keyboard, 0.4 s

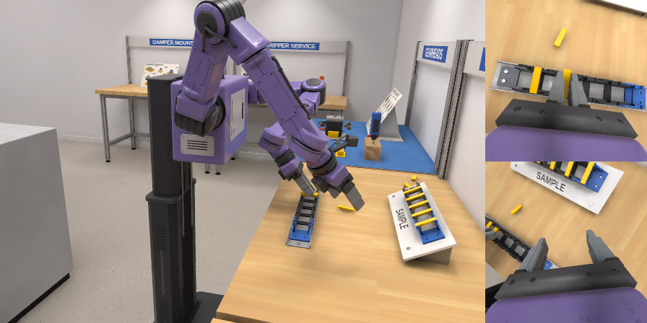R 274 376 907, 57 77 29, 45 0 -89, 75. L 232 469 1183, 62 77 -16, -25 0 -97, 14. Base. Camera 537, 1 30 95, 100 -2 0

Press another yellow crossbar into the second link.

L> f16 w1 x14
